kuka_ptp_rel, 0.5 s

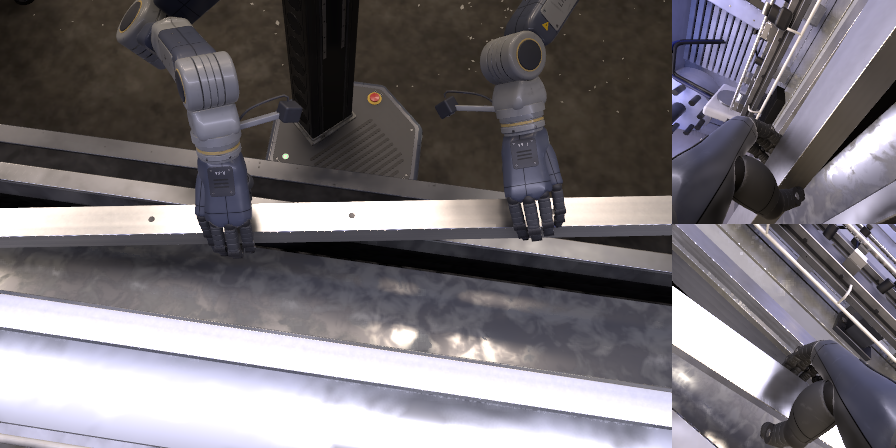R joints 99 54 -63 109 46 -88 24, 385 -504 1132, 2 4 -100, 83 -56 0, 67, tips 15 6 124, 21 88 126, 4 88 125, -12 88 122, -27 90 109. L joints -6 86 -96 64 32 -51 46, 634 -158 1140, 49 10 -87, -68 67 -30, 45, tips 17 -18 124, 21 -78 125, 4 -77 125, -12 -77 121, -27 -75 109. Torso joints 731. Camera 722 -597 1988, -28 22 -94, 60 80 1

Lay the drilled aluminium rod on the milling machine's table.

R: PTP_REL {A1 1.90, A2 -12.70, A3 22.36, A4 -7.89, A5 -3.09, A6 -0.22, A7 -30.74}
R: GRIP(67.2)
L: GRIP(29.7)
L: SET_thumb({thumb_x -1.4, thumb_y 0.0, thumb_z 0.0})
